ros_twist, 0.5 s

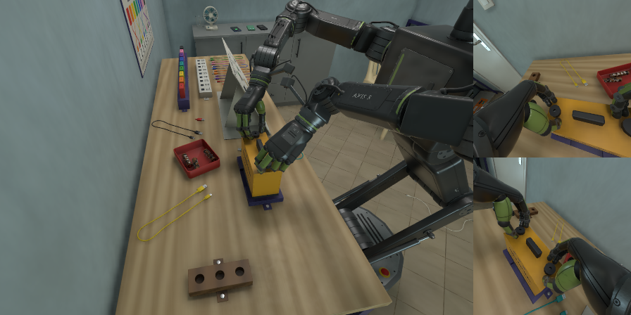R 511 -69 140, -16 27 -95, 87 49 -1, 32, tips 15 24 124, 24 70 125, 6 70 126, -10 41 66, -21 40 59. L 510 70 140, 17 -25 -95, -82 -57 0, 32, tips 15 -23 124, 24 -70 125, 6 -71 125, -10 -40 66, -21 -40 59. Base. Camera 671 503 566, -13 -73 -67, -98 18 0

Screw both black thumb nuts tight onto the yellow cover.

right_twist: {linear: {x: 0.000, y: -0.001, z: -0.002}, angular: {x: 0.02, y: 0.00, z: 0.36}}
right_gripper: {position: 0.032}
right_thumb: {thumb_x: 0.000, thumb_y: 0.000, thumb_z: 0.000}
right_index: {index_x: 0.000, index_y: 0.000, index_z: 0.000}
right_middle: {middle_x: 0.000, middle_y: 0.000, middle_z: 0.000}
right_ring: {ring_x: 0.000, ring_y: 0.000, ring_z: 0.000}
right_little: {little_x: 0.001, little_y: -0.001, little_z: 0.002}
left_twist: {linear: {x: -0.004, y: -0.003, z: -0.001}, angular: {x: 0.00, y: 0.01, z: 1.08}}
left_gripper: {position: 0.032}
left_thumb: {thumb_x: 0.000, thumb_y: 0.000, thumb_z: 0.000}
left_index: {index_x: 0.000, index_y: 0.000, index_z: 0.000}
left_middle: {middle_x: 0.000, middle_y: 0.000, middle_z: 0.000}
left_ring: {ring_x: 0.000, ring_y: 0.000, ring_z: 0.000}
left_little: {little_x: 0.001, little_y: 0.001, little_z: 0.002}
cmd_vel: {linear: {x: 0.000, y: 0.000}, angular: {z: 0.000}}
